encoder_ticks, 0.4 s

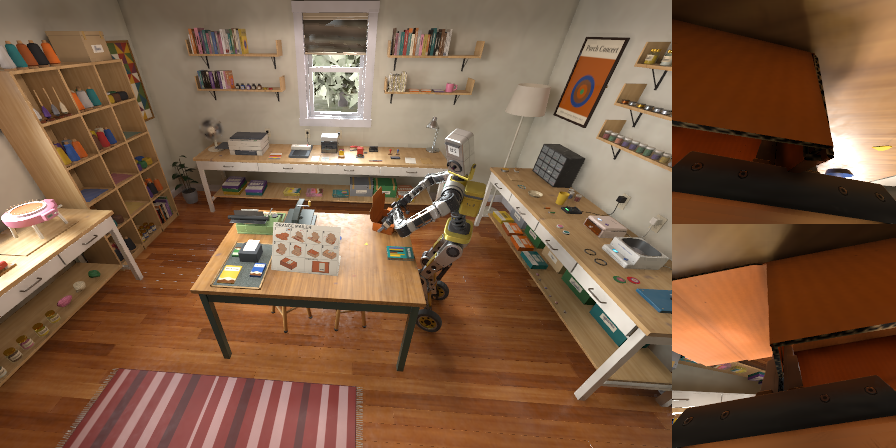R joints 51 38 -88 104 18 -66 78, 475 -126 31, 59 4 -81, -7 100 -1, 3. L joints 51 31 -87 100 20 -72 79, 471 103 20, 55 3 -84, 1 100 4, 17. Torso joints 433. Base. Camera -3 1769 1234, 37 -74 -56, -89 -45 0
2633,2479,1048,3236,2256,1298,2932,3,2629,2400,1053,3183,2280,1225,2948,17,433,0,0,2048

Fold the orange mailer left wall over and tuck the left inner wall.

2647,2473,1050,3217,2322,1296,2900,3,2617,2392,1044,3172,2239,1227,2969,11,431,0,0,2048
